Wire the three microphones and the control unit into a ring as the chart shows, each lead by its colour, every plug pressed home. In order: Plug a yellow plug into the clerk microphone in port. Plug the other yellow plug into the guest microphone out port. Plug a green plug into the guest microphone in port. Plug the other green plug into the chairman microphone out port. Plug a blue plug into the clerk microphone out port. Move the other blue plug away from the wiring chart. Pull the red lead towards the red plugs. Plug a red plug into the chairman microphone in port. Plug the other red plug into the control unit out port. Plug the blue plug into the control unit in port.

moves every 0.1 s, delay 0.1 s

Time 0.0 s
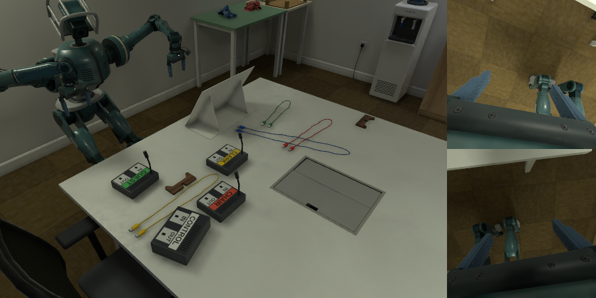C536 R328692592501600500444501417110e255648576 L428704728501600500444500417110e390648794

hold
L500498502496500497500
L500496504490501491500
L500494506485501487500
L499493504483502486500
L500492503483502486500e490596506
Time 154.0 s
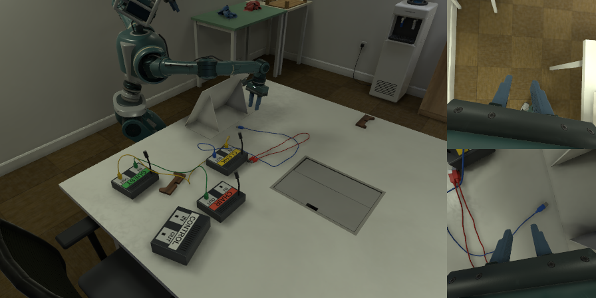C536 R537709623489599489430500571035e481640591 L420637831533591526562500422035e338622796

R499506504508469494500
R498507504509469495500
R497507504510469497500
R496507505510469498500e493505489
R496506505510469499500e494505491
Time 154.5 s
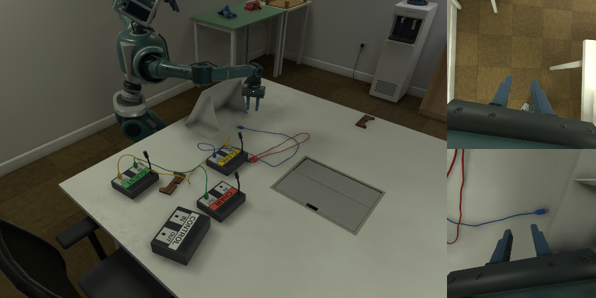C536 R536712625500600502402500522035e476643582 L420637831533591526562500422035e338622796

R496505504510468500500e495505493
R495506504510468501500
R495506504510469502500
R494506505510469503500
R494506504509468504500
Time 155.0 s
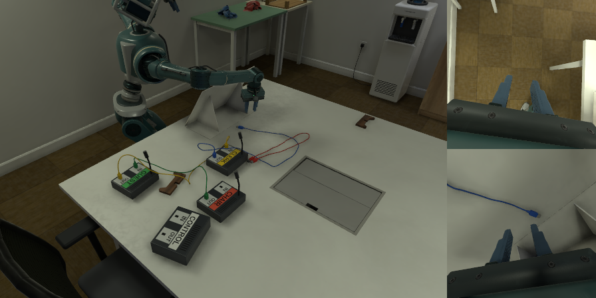C536 R534715627493598518406500466035e474646579 L420637831533591526562500422035e338621796

R493507503508468505500
R493507503508468506500
R493509503508469507500
R493511502507470507500
R495520501505475506500
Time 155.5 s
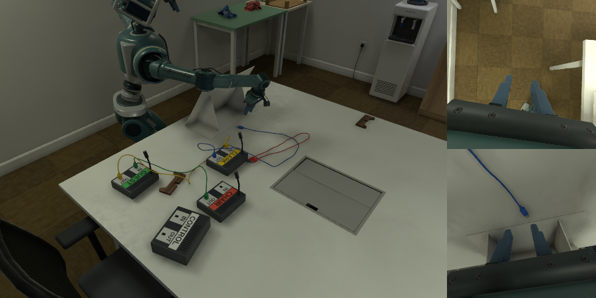C536 R530719629471593522439500421035e479651585 L420637831533591526562500422035e338621796

R496527500503481504500
R497521500501489502500
Re503499505
hold
R501499500
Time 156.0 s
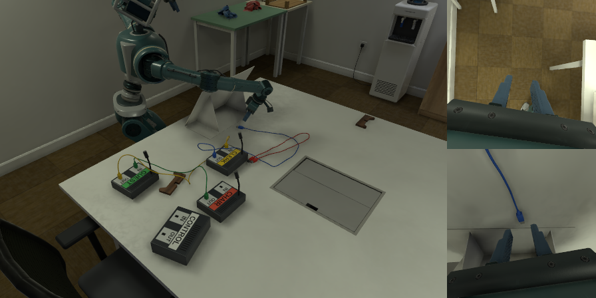C536 R528728629461591517459500409035e483655592 L420637831533591526562500422035e338621796

hold
R500502500
R496511502
R492521504500499500500
R490527505500498500500
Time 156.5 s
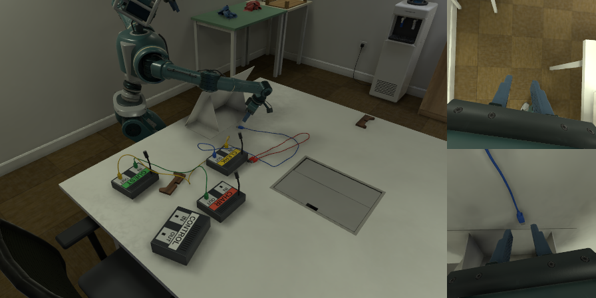C536 R528731629462591517459500409035e483655592 L420637831533591526562500422035e338621796

R491526506500498500500
R493521505
R495515503500499500500
R496512502
R497511502
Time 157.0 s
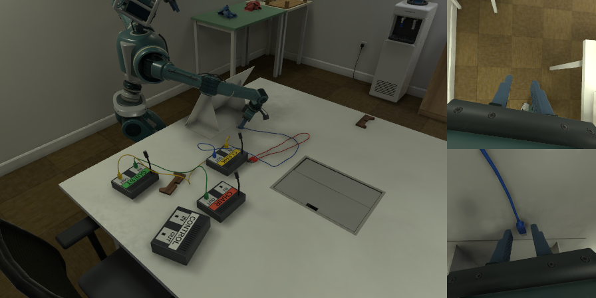C536 R524742632461591516462500408035e483660593 L420637831533591526562500422035e338621796

R498508501
hold
R500500500
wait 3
R500500499
hold
hold
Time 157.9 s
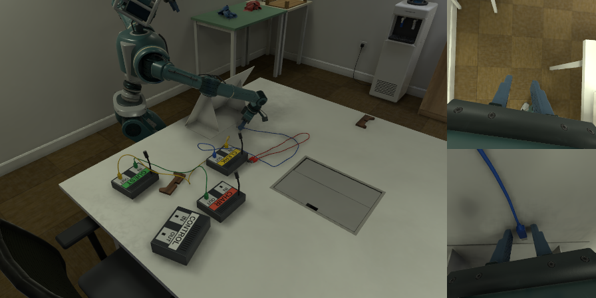C536 R523744632461591516462500408035e483662593 L420637831533591526562500422035e338621796

hold
R500500500500500500484
hold
hold
hold
hold
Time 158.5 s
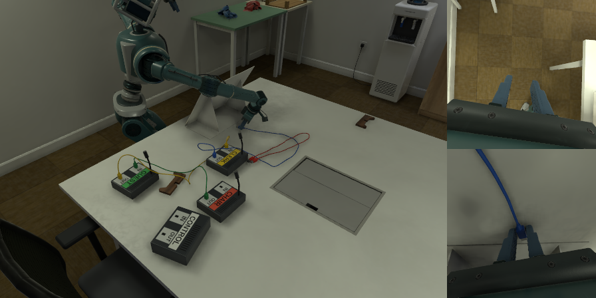C536 R523744632461591516462500408019e483662593 L420637831533591526562500422035e338621796

hold
R500500500500500500488
hold
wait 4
R505482497
R509462493
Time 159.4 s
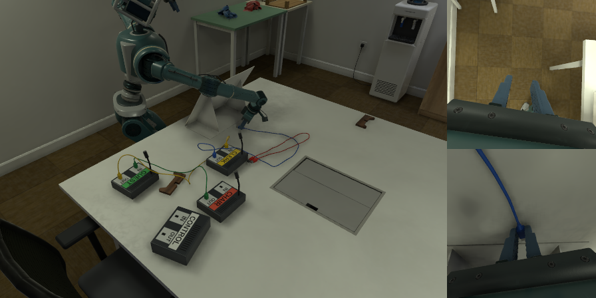C536 R523744632461591516462500408014e483662593 L420637831533591526562500422035e338621796

R510445492
R507439494
R504434497e497471494
R500437498
R499459500
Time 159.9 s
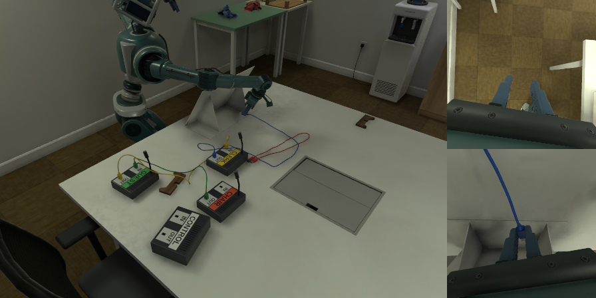C536 R527717629462591516462500408014e481651589 L420637831533591526562500422035e338621796

R499485500
hold
hold
hold
hold
B497498498
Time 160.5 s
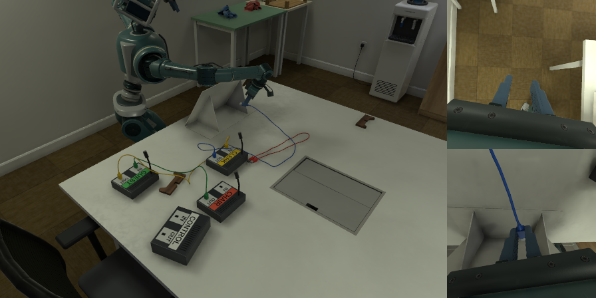C536 R527707629461591516462500408014e481646588 L420637831533591526562500422035e338621796

B487493492
B474487483
B460481475
B451476469
B446474467
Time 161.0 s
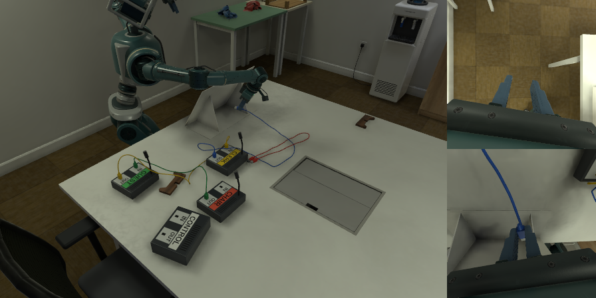C536 R517707615462591518458500409014e469646577 L420638822534591524559500419035e336621790

B445474466
B449475468
B457479473
B469484480
B482491488
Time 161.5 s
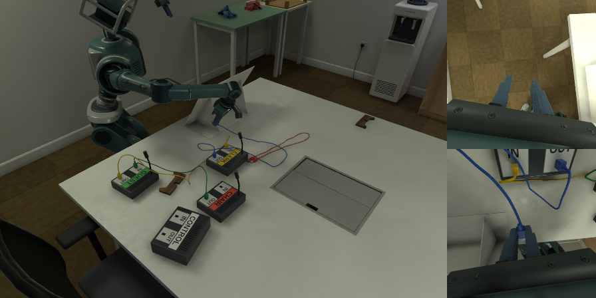C536 R487707580464591523447500415014e435646547 L414637796537591521549500413035e327621775

hold
hold
hold
hold
hold
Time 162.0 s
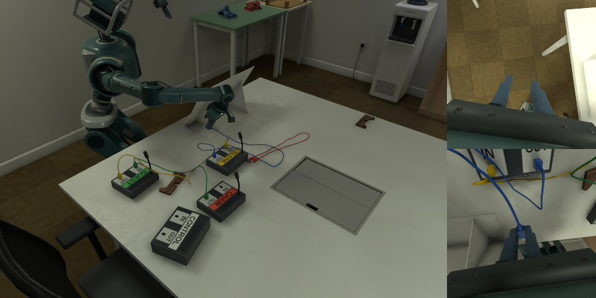C536 R482707575464591523446500416014e429646543 L413638793537591520547500412035e326621772

hold
hold
R481512513500499500500
R461525526
R451531532500499500500
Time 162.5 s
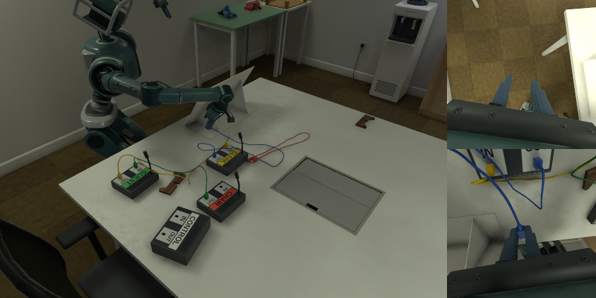C536 R479708576464591523446500416014e428647541 L413637793537591520547500412035e326621772

R452531532500499500500
R452531532500498501500
R451531532
R452530532500499500500e496507496
R453530531500499500500e500506500
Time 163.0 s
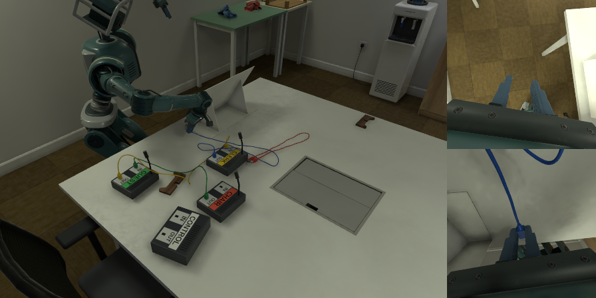C536 R454724593464591521449500414014e420652534 L413637793537591520547500412035e326621772

R458530528500498500500
R466530523
R480527513
R492523505
R499513501
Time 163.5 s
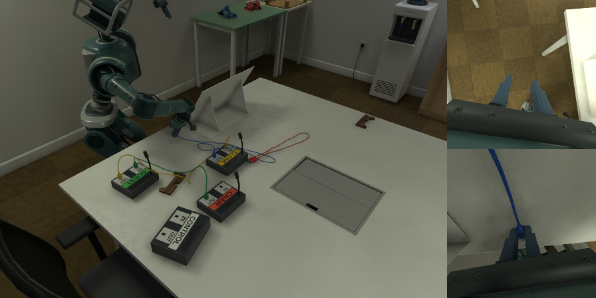C536 R435740606463591521450500413014e422657535 L413637793537591520547500412035e326621772

R501505500
hold
R500500500
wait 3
R501500501
hold
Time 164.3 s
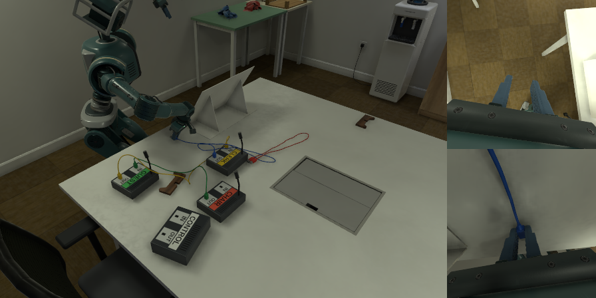C536 R434743606463591521450500413014e423658536 L413637793537591520547500412035e326621772

hold
hold
R499501500500500500510
R499502500500500500520
R500502500
